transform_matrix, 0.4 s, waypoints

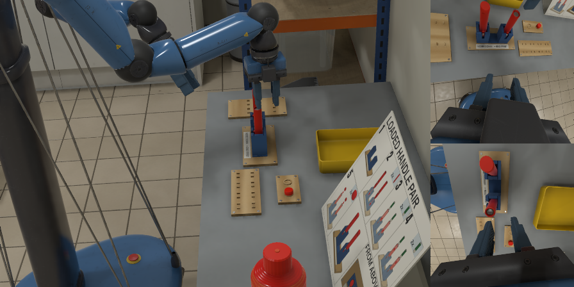R 536 -33 174, 0 1 -100, 98 20 0, 34. L 339 55 179, 49 -31 -82, -27 -94 19, 36. Base. Camera 509 -1600 1075, -6 84 -54, 100 2 -8
right matrix: -0.203 0.979 0.002 0.536 0.979 0.203 0.005 -0.033 0.005 0.003 -1.000 0.174; gripper: 0.034
left matrix: 0.830 -0.271 0.488 0.339 -0.128 -0.944 -0.305 0.055 0.543 0.190 -0.818 0.179; gripper: 0.036
base: 0.000 0.000 0.000

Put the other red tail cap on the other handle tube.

right matrix: -0.812 0.583 -0.003 0.558 0.583 0.812 0.001 -0.125 0.003 -0.001 -1.000 0.129
left matrix: 0.830 -0.271 0.488 0.340 -0.128 -0.944 -0.305 0.055 0.543 0.191 -0.818 0.179
base: 0.000 0.000 -0.001
